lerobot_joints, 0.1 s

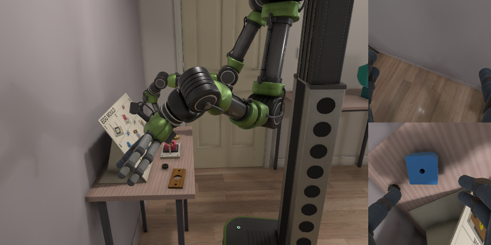R joints 0 18 76 -15 -48 -156, 672 -243 907, 13 1 -99, -94 31 -13, 74, tips 0 -46 145, 12 45 146, -12 45 147. L joints 56 5 114 42 -92 50, 457 610 1085, 56 56 -61, 48 -82 -31, 126, tips 0 75 145, 12 -74 147, -12 -74 147. Torso joints 743. Camera 243 1057 1362, 16 -92 -35, -99 -16 -4
{"right_j1.pos": 0.3, "right_j2.pos": 17.5, "right_j3.pos": 75.8, "right_j4.pos": -14.7, "right_j5.pos": -47.8, "right_j6.pos": -156.2, "right_grip.pos": 59, "right_thumb_x.pos": 0.0, "right_thumb_y.pos": -46.3, "right_thumb_z.pos": 145.3, "right_index_x.pos": 11.5, "right_index_y.pos": 44.7, "right_index_z.pos": 146.4, "right_middle_x.pos": -11.5, "right_middle_y.pos": 44.6, "right_middle_z.pos": 146.7, "left_j1.pos": 56.3, "left_j2.pos": 4.7, "left_j3.pos": 113.8, "left_j4.pos": 42.2, "left_j5.pos": -91.7, "left_j6.pos": 50.1, "left_grip.pos": 100, "left_thumb_x.pos": 0.0, "left_thumb_y.pos": 75.2, "left_thumb_z.pos": 145.4, "left_index_x.pos": 11.5, "left_index_y.pos": -74.1, "left_index_z.pos": 146.5, "left_middle_x.pos": -11.5, "left_middle_y.pos": -74.1, "left_middle_z.pos": 146.5, "t1.pos": 742.9}

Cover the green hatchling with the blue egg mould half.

{"right_j1.pos": 1.5, "right_j2.pos": 27.2, "right_j3.pos": 59.2, "right_j4.pos": -15.3, "right_j5.pos": -49.3, "right_j6.pos": -155.6, "right_grip.pos": 59, "right_thumb_x.pos": 0.0, "right_thumb_y.pos": -46.3, "right_thumb_z.pos": 146.0, "right_index_x.pos": 11.5, "right_index_y.pos": 44.8, "right_index_z.pos": 147.1, "right_middle_x.pos": -11.5, "right_middle_y.pos": 44.9, "right_middle_z.pos": 146.7, "left_j1.pos": 56.5, "left_j2.pos": 4.6, "left_j3.pos": 114.0, "left_j4.pos": 42.4, "left_j5.pos": -91.8, "left_j6.pos": 50.0, "left_grip.pos": 100, "left_thumb_x.pos": 0.0, "left_thumb_y.pos": 75.2, "left_thumb_z.pos": 145.4, "left_index_x.pos": 11.5, "left_index_y.pos": -74.1, "left_index_z.pos": 146.5, "left_middle_x.pos": -11.5, "left_middle_y.pos": -74.1, "left_middle_z.pos": 146.5, "t1.pos": 742.9}
